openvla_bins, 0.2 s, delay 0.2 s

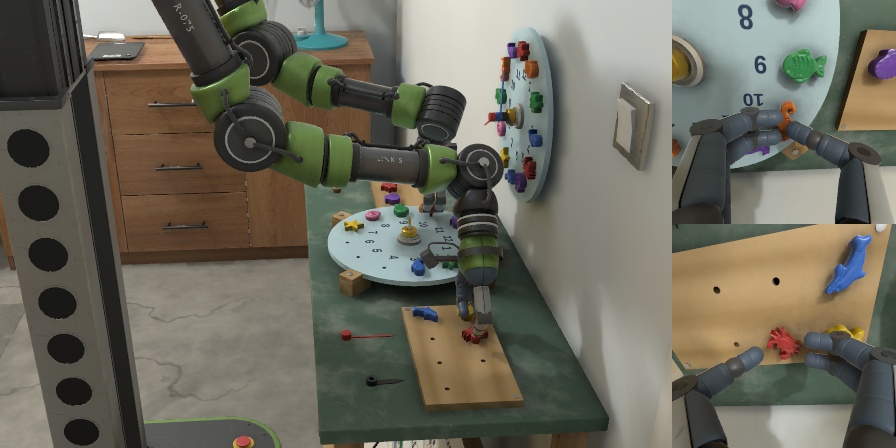R 212 157 1246, 1 92 38, -2 -38 92, 40, tips 0 -29 130, 12 28 131, -12 28 131. L 184 -34 1575, 1 86 51, 0 -51 86, 3, tips 0 11 130, 12 -10 131, -12 -9 131. Base. Camera 728, -1 -90 -44

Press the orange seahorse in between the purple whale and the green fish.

128 128 128 128 128 128 80 128 128 128 128 128 128 128 128 128 128 130 129 128 128 128 0 128 128 128 128 128 128 128 128 128 128 128 128
